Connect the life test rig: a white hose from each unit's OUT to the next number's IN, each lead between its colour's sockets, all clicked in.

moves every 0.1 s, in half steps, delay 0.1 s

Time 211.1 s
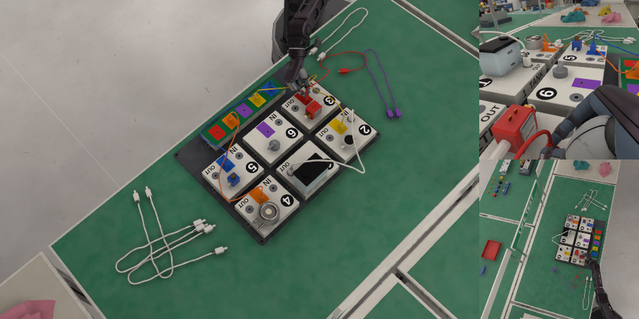C564 R534852484546573450426501433000t515531604i514546605m505537558r492534552l482533547e559817583

Rt498512496i501488496m500500498r500500498l500501499
Rt499515495i502486494l500500498
Rt498512496i501488495
Rt498509497i502491497m500500497r499500498l501501498
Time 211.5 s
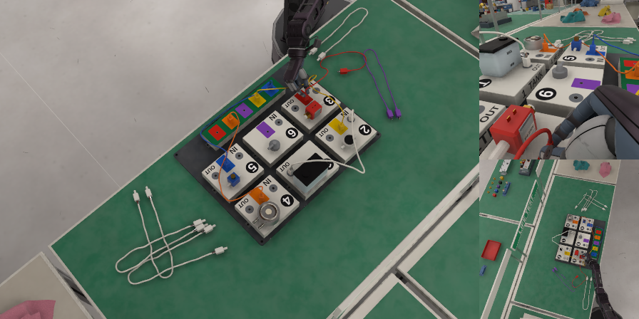C564 R534852484546573450426501433000t516531604i514546605m505537558r492535551l482534547e559817583

Rt497506498i501493498r499500498
R514526503t497505499i501494499r500501499l500501499
R514524503t497504499i500495499m500500501
R514522503t497503500i500496499m500500502r500500501l500499501
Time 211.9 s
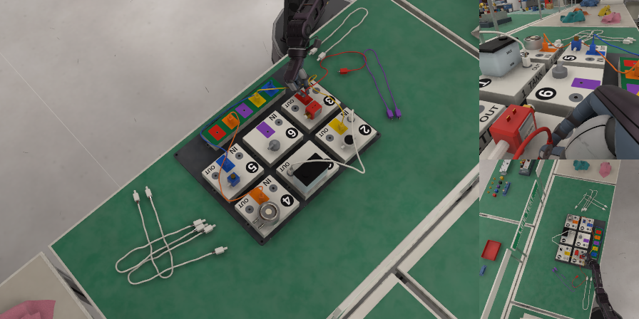C564 R535853484546573450426501433000t515531605i514546606m505537555r492535549l482535545e559817583

R512514504t498504499m500500503r500499502l500499502
R512514504i500498499m500500503r500499503
Rl501499502
R511516502t498503499m500500502r500500502
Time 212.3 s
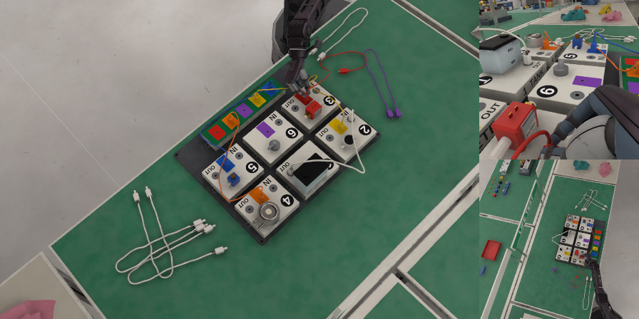C564 R535853484546574451426502433000t515531605i514546606m505537558r492534551l482534546e560817583

R511520502l501500502
R511524502r500500501l500500501
R511526502m500500501r500500501
R511528502
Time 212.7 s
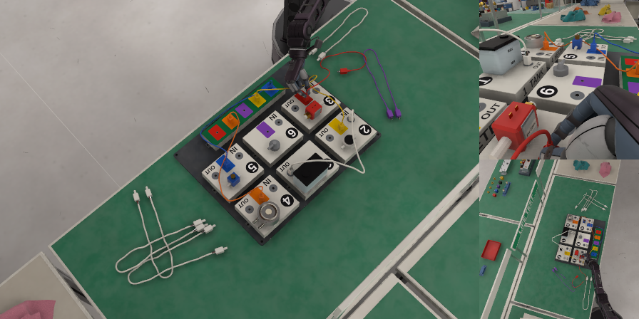C564 R535853484546573450426501433000t515531605i514547606m505537560r492534553l482533548e560817583

Rm500500501
Ri500498500l500500501
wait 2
R511520502t498501500i499500500r500500501
R508508502t498496500i499506500m500500501
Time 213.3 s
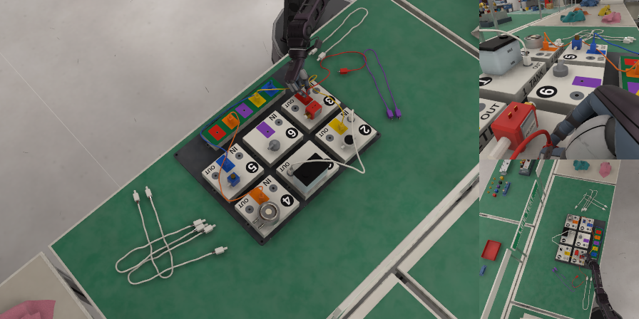C564 R535853484546573450426501433000t515530605i514546606m505537561r492534554l482533549e559817583

R506502501t498491500i498511500m500500502r500500501l500500501
Rt498490500i498513500r500500501
Rt499491499i498514500
Rt499496499i499507499
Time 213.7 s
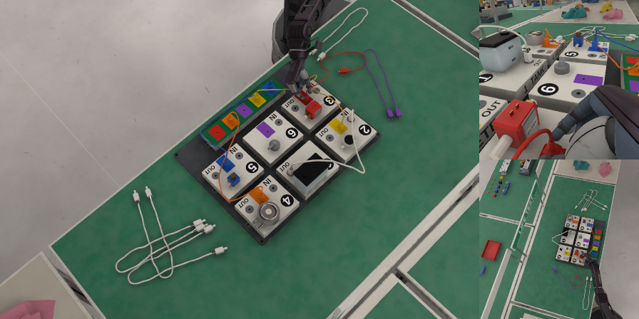C564 R535853484547574452426503433014t513521605i513558606m505537562r492534555l482533550e560818583

R502494503i500502500
R501490502i500499500
R494482506
R485474517
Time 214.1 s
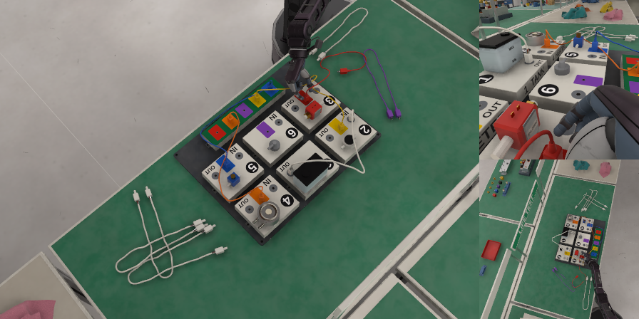C564 R535852484547574452426503433016t512520604i512560605m505537562r492534555l482533550e560817583

R475464531
R466450542
R468434538503494505500
R481418522509486510500
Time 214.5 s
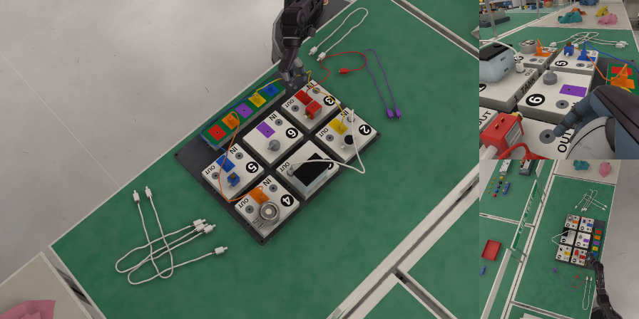C564 R529843491546575452426502432016t512519604i512560605m505537562r492534555l482533550e558820587

R493426507515476519500
R500450500520466525500l501500500
R502474496522462529500
R503488498520464530500
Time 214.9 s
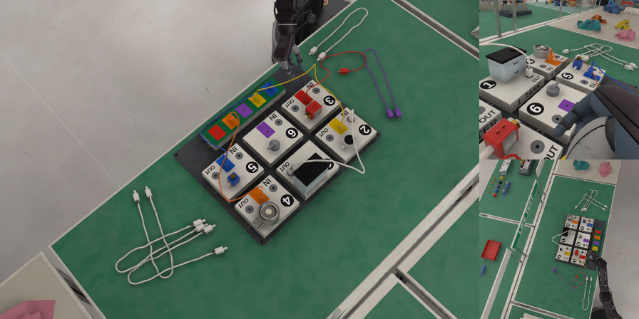C564 R527830493540587473443501418016t512519604i512560605m505537562r492534555l482533550e549812583

R504496499513474523500
R503498501505488511500
hold
hold
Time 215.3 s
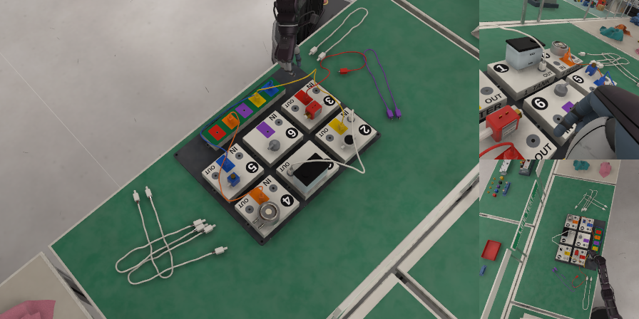C564 R527830493533593483454500411016t512519604i512560605m505537562r492534555l482533550e546809581

hold
B502504500
B506516501
R505498504 B512532501
B516543502
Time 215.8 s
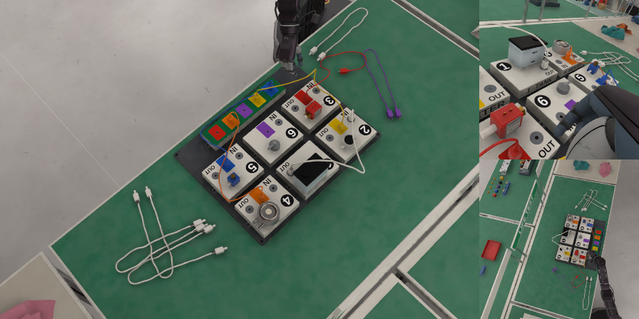C564 R531831496534593483454501411016t512519604i512560605m505537562r492534555l482533550e552809586

B518548502
B518548502
R499502498 B515539501
B509525501
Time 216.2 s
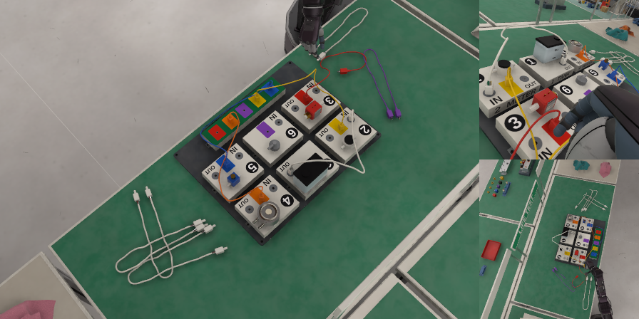C564 R550829512533593483454500411016t512519604i512560605m505537562r492534555l482533550e568809600

hold
hold
R496502498501498502500 B500500500
R508500502506494513500
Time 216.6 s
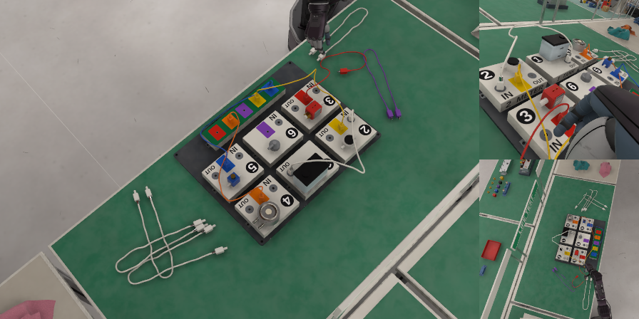C564 R551831512533593484455501411016t512519604i512560605m505537562r492534555l482533550e570808601

R524492508511488527500
R532492508517482539500
R534498501519476545500
R540500499519474550500
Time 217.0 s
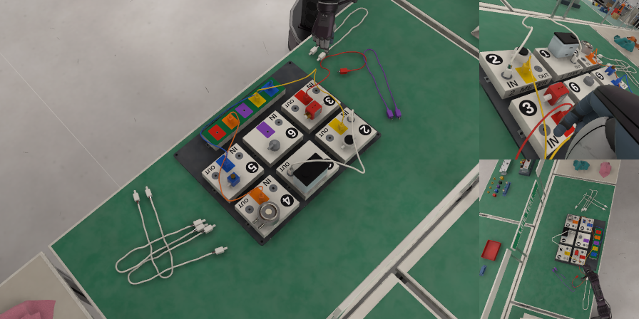C564 R555830514513599494464500407016t512519604i512560605m505537562r492534555l482533550e570808601

R547500505517476551500
R549498508513476552500
R551504507510476551500e493492497
R551536507510476551500e493498504
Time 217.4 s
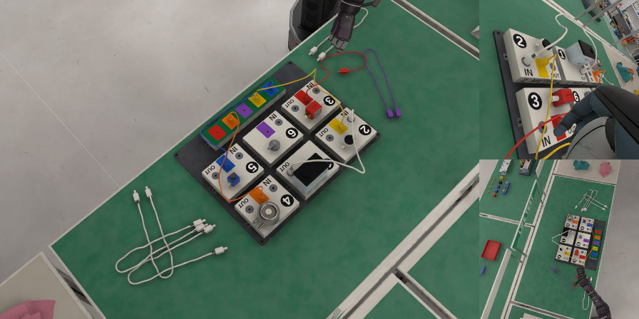C564 R563830515475597504482499402016t512519604i512560605m505537562r492534555l482533550e571807600

R546574508507476550500
R542604508504476553500
R536612507502476549500
R526600507500480539500
